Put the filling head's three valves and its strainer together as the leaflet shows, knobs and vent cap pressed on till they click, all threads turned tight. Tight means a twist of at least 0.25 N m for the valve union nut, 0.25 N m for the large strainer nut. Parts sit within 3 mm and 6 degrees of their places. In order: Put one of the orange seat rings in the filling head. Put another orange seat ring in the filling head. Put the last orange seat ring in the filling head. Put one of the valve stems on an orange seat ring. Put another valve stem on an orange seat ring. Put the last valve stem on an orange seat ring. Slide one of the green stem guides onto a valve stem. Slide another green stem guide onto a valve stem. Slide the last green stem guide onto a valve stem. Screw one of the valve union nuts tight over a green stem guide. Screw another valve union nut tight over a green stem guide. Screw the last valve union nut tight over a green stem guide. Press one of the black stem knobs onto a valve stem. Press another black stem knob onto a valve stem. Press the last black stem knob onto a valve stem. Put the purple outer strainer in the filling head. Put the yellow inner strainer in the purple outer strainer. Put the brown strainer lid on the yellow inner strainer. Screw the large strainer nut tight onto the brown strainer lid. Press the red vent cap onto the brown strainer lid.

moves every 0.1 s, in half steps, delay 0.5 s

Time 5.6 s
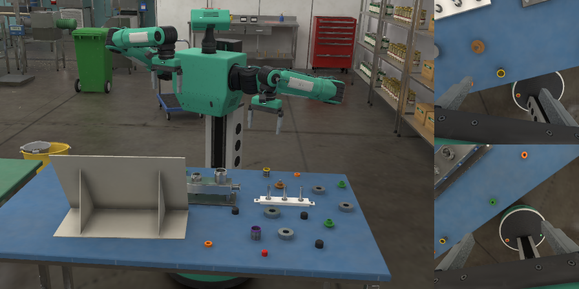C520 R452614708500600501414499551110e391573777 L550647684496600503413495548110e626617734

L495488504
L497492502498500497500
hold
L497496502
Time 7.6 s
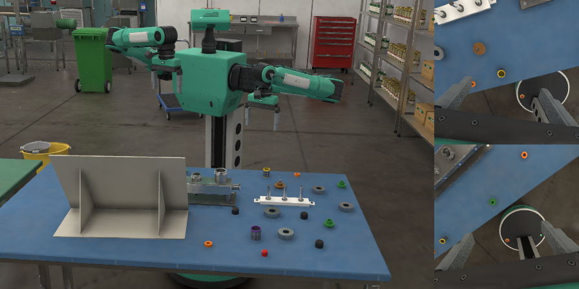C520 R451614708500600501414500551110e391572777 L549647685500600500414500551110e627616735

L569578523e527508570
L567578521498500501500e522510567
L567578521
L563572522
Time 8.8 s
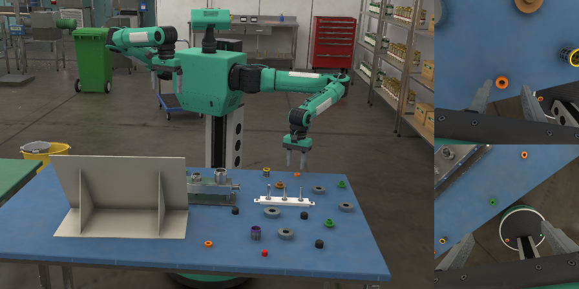C520 R452614708500600501414499551110e391572777 L588692697500600500414500551047e642619772

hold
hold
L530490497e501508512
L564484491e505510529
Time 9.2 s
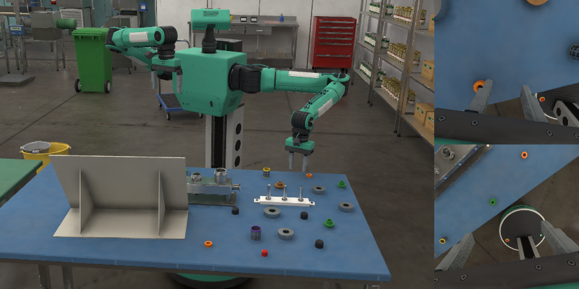C520 R452614708500600501414499551110e391572777 L590694698500600500414500551047e642618773

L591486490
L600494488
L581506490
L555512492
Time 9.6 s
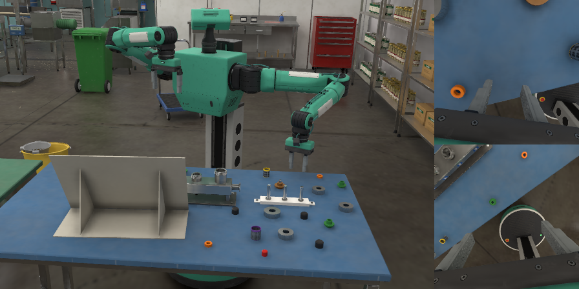C520 R452614708500600501414499551110e391572777 L590694698500600500414500551047e642618773

L526508497
Le500504500
hold
hold
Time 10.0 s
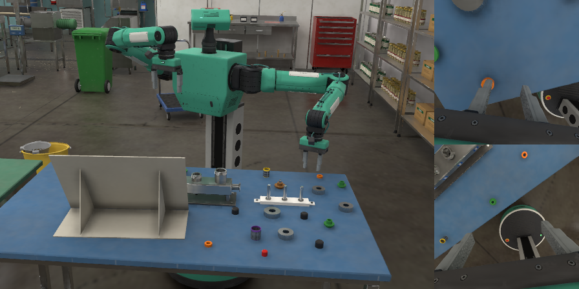C520 R452614708500600500414499551110e391572777 L607692695500600500414500551047e643619780

L497514505
L493526508
L495528507
L497520505
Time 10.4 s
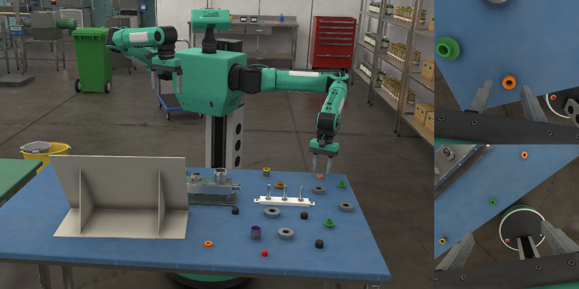C520 R452614708500600501414499551110e391572777 L615694694500600500414500551047e643619781

hold
L498500501
L498498501
hold
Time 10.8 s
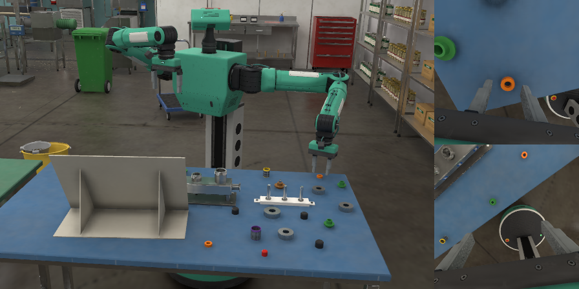C520 R452614708500600501414499551110e391572777 L614697695500600500414500551047e643619781

L500498503500500500462
hold
hold
hold
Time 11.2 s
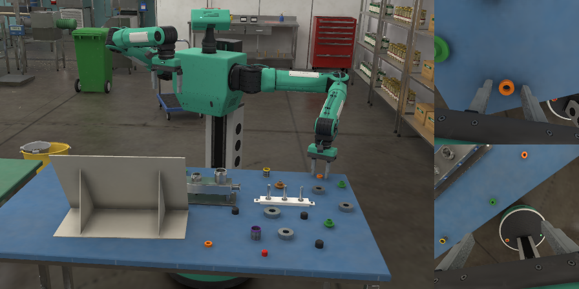C520 R452614708500600501414499551110e391572777 L614700695500600500414500551047e643619780

L498494501
L493478501e499504496
L480462498e499508496
L452454487
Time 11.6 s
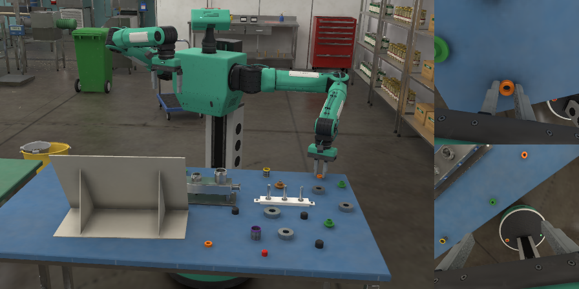C520 R452614708500600501414499551110e391572777 L614700695500600500414500551024e643619780

L423456476
L403464470
L396472467
L393476467
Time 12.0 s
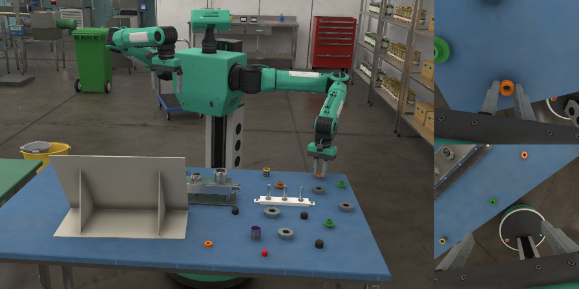C520 R452614708500600501414499551110e391572777 L613698695500600500414500551024e643619780

L394476469
L394474469
L394474469
L396476467
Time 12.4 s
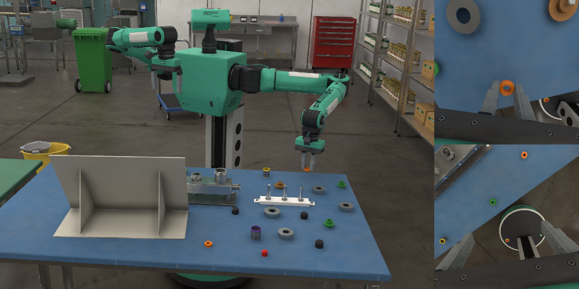C520 R452614708500600501414499551110e391572777 L596690689500600500414500551024e642619771

L396476467
L394476469
L393476467
Re505502496 L396474467e429490413
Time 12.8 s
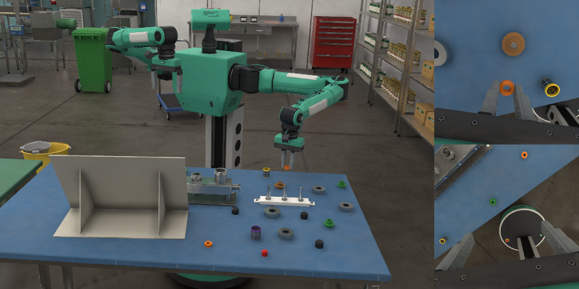C520 R452614708500600501414499551110e391572777 L574685681500600500414500551024e636618753

L396474467
L393472467
L393476467
L394476469
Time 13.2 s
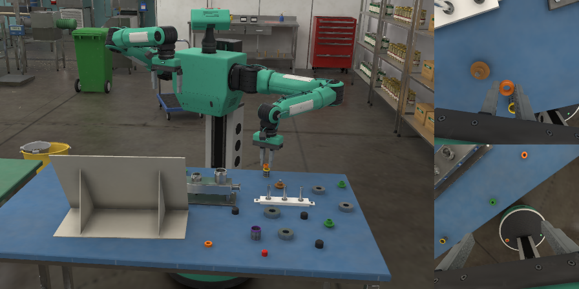C520 R452614708500600501414499551110e391572777 L551681673500600500414500551024e626618734

L393476467e404484436
L394476469
L393474467
L394478469
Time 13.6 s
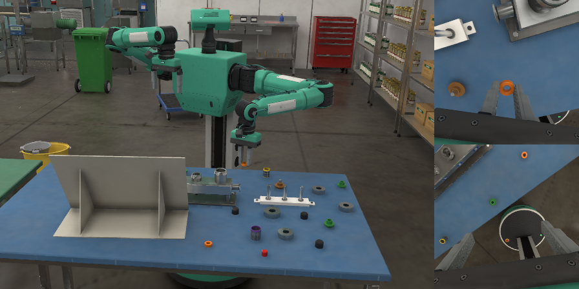C520 R452614708500600501414499551110e391572777 L529676666500600500414500551024e610615716

L393478467
L394482466e390486467
L393484467e384488472
L396492467
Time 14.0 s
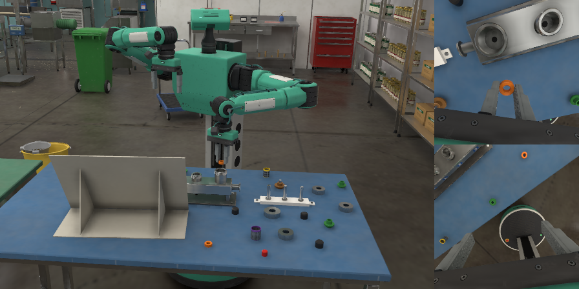C520 R452614708500600501414499551110e391572777 L506671658500600500414500551024e591613703

L405502470
L427510478
L455514487
L481508495
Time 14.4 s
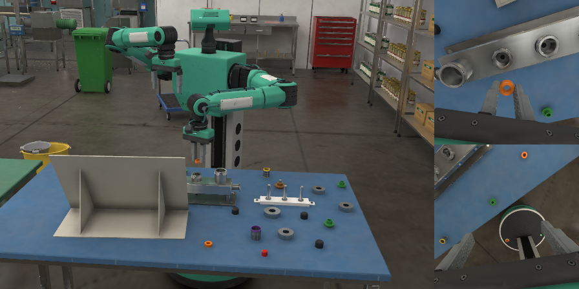C520 R452614708500600501414499551110e391572777 L484668650500600500414500551024e570610695

L493500501
hold
L500498503
L500502503
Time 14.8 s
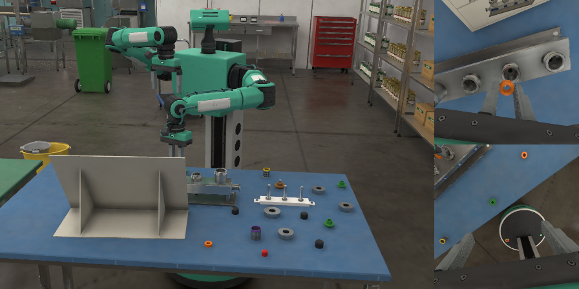C520 R451614708500600501414500551110e391572777 L466669644500600500414500551024e548611691

L500516503
L500530503
L501532502
L500522500
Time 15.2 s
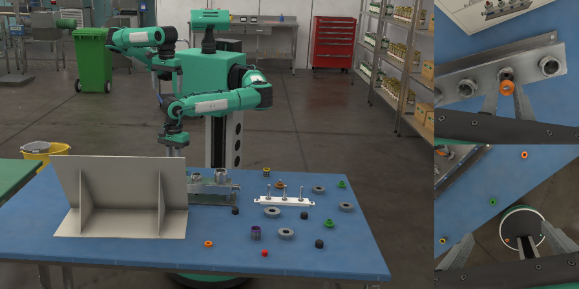C520 R452614708500600501414499551110e392572777 L464670644500600500414500551024e545611691

L500510503
hold
hold
hold
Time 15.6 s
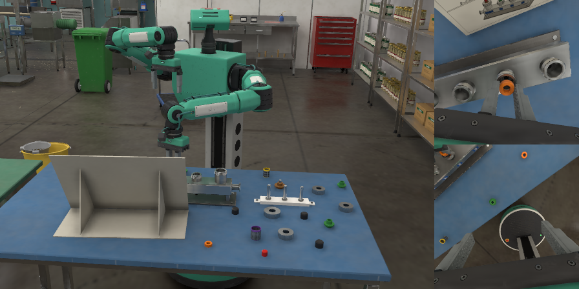C520 R452614708500600501414499551110e391572777 L464674644500600500414500551024e545613691

L500496503500500500523
hold
hold
L500498503
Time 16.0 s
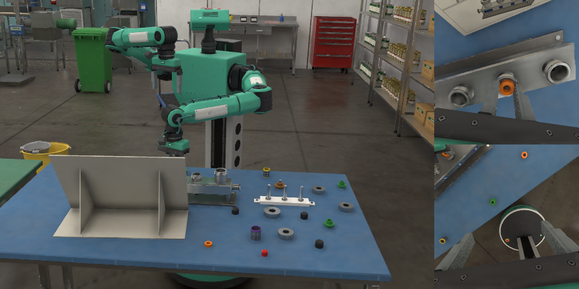C520 R452614708500600501414499551110e391572777 L464677643500600500414500551024e545615691

L500486503
L501466507500504500500e496480501
L506442518500510500500
L515426532499514498500
L521422540499514498500
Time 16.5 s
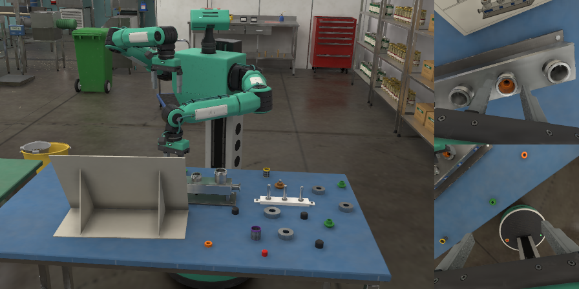C520 R452614708500600501414499551110e391572777 L464677643500600500414500551047e545615691

L521426542500514500500
L517440538502514499500
L512458529502512499500
L506476518500508500500
